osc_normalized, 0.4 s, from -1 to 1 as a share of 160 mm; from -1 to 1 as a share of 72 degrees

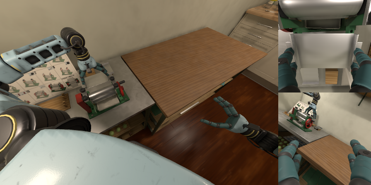R 420 -228 135, 26 97 -1, 86 -23 45, 112, tips 18 -65 131, 19 65 131, -19 65 131, -19 -65 131. L 374 424 150, 0 0 -100, -77 64 0, 112, tips 19 70 128, 19 -73 128, -19 -72 127, -19 70 128. Base. Head 23 56. Camera 118 28 560, 51 22 -83, 39 -92 0

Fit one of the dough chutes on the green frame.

[0.001, -0.002, -0.001, 0.000, 0.000, 0.000, -1.00, 0.000, 0.000, 0.000, 0.000, 0.000, 0.000, 0.000, 0.000, 0.000, 0.000, 0.000, 0.000, -0.066, -0.090, -0.057, 0.004, 0.000, 0.007, -0.99, 0.000, 0.000, 0.000, 0.000, 0.000, 0.000, 0.000, 0.000, 0.000, 0.000, 0.000, 0.000, 0.000, 0.000, 0.000, 0.000, 0.000]
